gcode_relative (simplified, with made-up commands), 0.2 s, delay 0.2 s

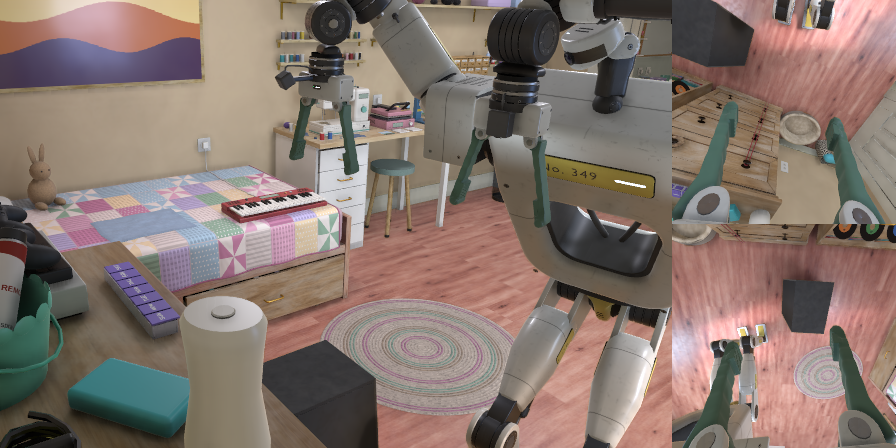R 423 -414 150, 0 0 -100, 0 -100 0, 124. L 431 -51 152, 0 0 -100, 0 100 0, 124. Camera 1250 301 443, -72 -59 -36, -64 76 4

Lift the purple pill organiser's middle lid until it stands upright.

T1 G91 G1 X30.6 Y-3.5 Z-5.6 A1.1 B-3.3 C6.0 S79.8
